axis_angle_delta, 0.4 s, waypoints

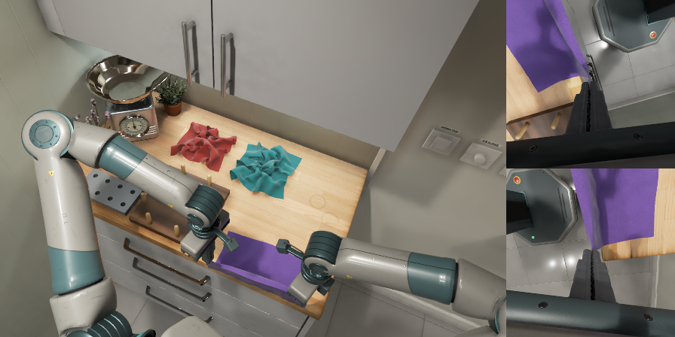R 385 -109 151, 0 0 -100, 96 -26 0, 2. L 374 155 151, 0 0 -100, -99 17 0, 2. Base. Camera 19 -74 1092, 57 20 -79, 41 -91 6

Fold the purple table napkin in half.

right position: 0.8 0.0 -0.3; gripper: 0.4
left position: 0.8 0.0 -0.4; rotation: -0.05 -0.99 0.16 0.1; gripper: 0.3
base: 0.0 0.0 0.0
